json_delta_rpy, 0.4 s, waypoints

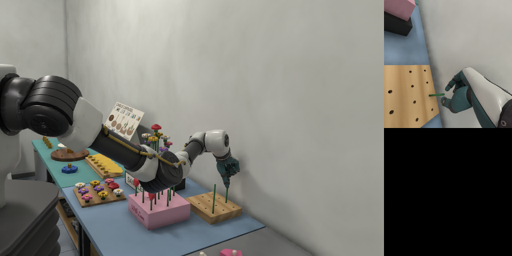R 536 -635 111, -7 -25 -97, 97 -26 0, 7, tips 15 31 124, 15 62 125, 7 44 74, -10 40 66, -21 39 59. Base. Camera -632 -452 587, 98 -3 -22, -2 -100 5

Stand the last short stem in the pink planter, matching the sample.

{"arm": {"position": {"x": 0.1, "y": 0.6, "z": -12.5}, "rotation": {"roll": 0.0, "pitch": -0.1, "yaw": 0.0}, "grip": 0.00, "thumb": {"thumb_x": 0.1, "thumb_y": 6.6, "thumb_z": -0.5}, "index": {"index_x": 0.7, "index_y": -6.6, "index_z": -0.4}, "middle": {"middle_x": 0.0, "middle_y": -0.1, "middle_z": -0.3}, "ring": {"ring_x": -0.1, "ring_y": -0.5, "ring_z": -0.6}, "little": {"little_x": -0.1, "little_y": 0.5, "little_z": -0.6}}}
